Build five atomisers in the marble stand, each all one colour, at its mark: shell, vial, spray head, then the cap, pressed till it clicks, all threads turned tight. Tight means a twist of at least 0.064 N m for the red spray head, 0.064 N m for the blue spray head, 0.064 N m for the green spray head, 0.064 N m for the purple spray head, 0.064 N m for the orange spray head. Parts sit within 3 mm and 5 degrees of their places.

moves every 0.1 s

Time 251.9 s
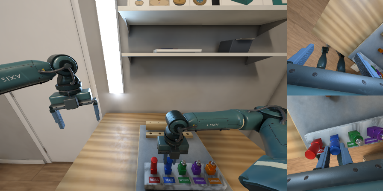C524 R529609317500600500600500498027e603551311 L440564327500600501592500540109e399523265

R500505500
R500507500
R500510500
R500511500
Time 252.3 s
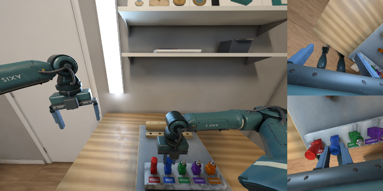C524 R529610317500600501600500498027e603551312 L440564327500600501592500540109e399523265

hold
hold
R501504499
R501501499
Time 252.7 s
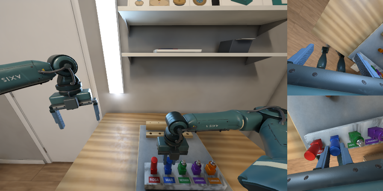C524 R529610317500600501600500498027e603552311 L440564327500600501592500540109e399523265

R500500499
hold
hold
hold
R500500500499500500515
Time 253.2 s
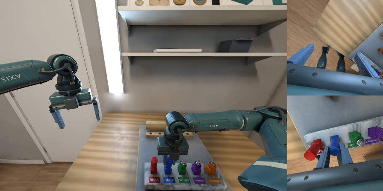C524 R529610317500600501600500498027e603552311 L440564327500600501592500540109e399523265

hold
hold
R500500500
R500498500
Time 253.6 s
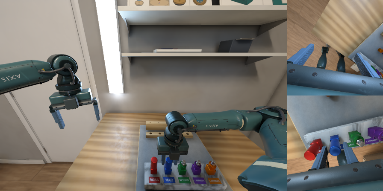C524 R529610316500600500600500498042e603552311 L440564327500600501592500540109e399523265

R500488500
R502477502501501500500
R510470512501507499500
R518468523500514500500
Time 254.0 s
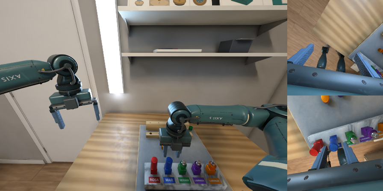C524 R532599320500600501600500490042e605549310 L440564327500600501592500540109e399523265

R525475532499516500500
R530483537500516500500
R532489539500517500500
R532492540500517500500
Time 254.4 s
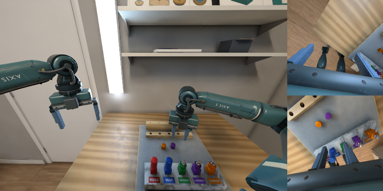C524 R545592336499600500594501465042e611547303 L440564327500600501592500540109e399523265

R532494540501516499500
R532495540501516499500
R533496541500516500500e499497499
R533497540500517500500e497496502
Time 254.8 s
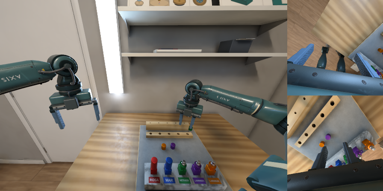C524 R560590354499600500582501443042e612547301 L440564327500600501592500540109e399523265

R532498541501517499500e496497505
R532498541501516499500
R532499541501516499500
R532500540501516499500
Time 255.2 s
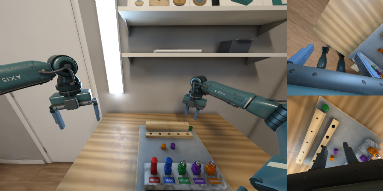C524 R575589372499600500565500424042e609547305 L440564327500600501592500540109e399523265

R532502540501516500500
R531506539501516500500
R526520534500516499500
R520535527500517499500
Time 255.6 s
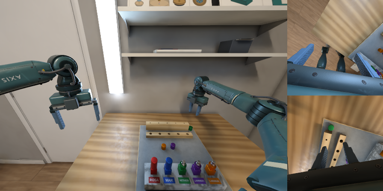C524 R588595387499600499543500410042e602547313 L440564327500600501592500540109e399523265

R514545518501516499500
R508549511501516499500
R504549507501515500500
R501544504501514500500
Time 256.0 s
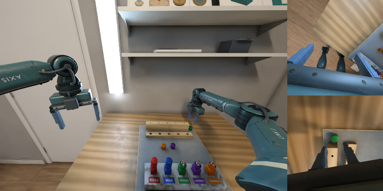C524 R591616392499600500520500402042e596554317 L440564327500600501592500540109e399523265

R501534501501511500500
R500524500500507500500
R500512500500504500500
hold
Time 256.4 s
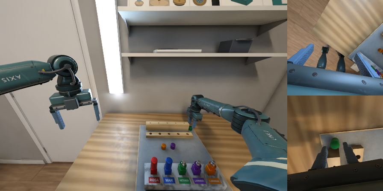C524 R592625392499600500510500401042e594558318 L440564327500600501592500540109e399523265

hold
hold
hold
R500508500
R500516500
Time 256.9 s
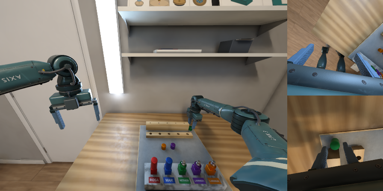C524 R592626392499600500510501401042e594558318 L440564327500600501592500540109e399523265

R500517500
R500513500
R500507500
hold
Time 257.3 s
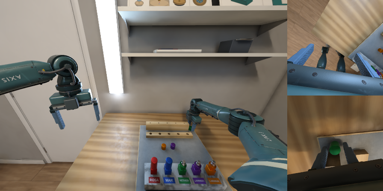C524 R592632392499600500510500401042e593561318 L440564327500600501592500540109e399523265

hold
R500500500500500500460
R500500500500500500460
R500500500500500500460
R500500500500500500467
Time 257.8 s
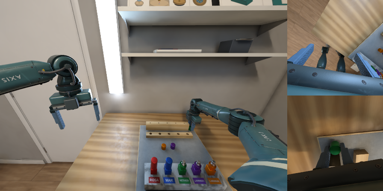C524 R592632392499600500510500401027e593561318 L440564327500600501592500540109e399523265

hold
hold
R500498500
R500488500
R500476500
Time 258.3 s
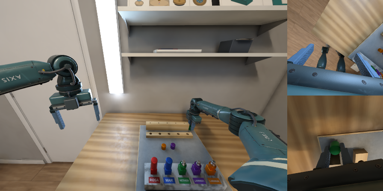C524 R592630392499600500511500401027e593560318 L440564327500600501592500540109e399523264

R500466500
R499460499500498500500
R493462489500491500500e517480490
R486467477500483500500e525484481
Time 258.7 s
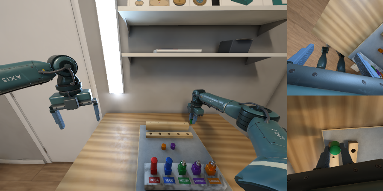C524 R590614390499600501517501401027e599552315 L440564327500600501592500540109e399523264

R481476466499479500500e527491477
R477484461499478500500
R474490457499477500500
R473492456499477500500
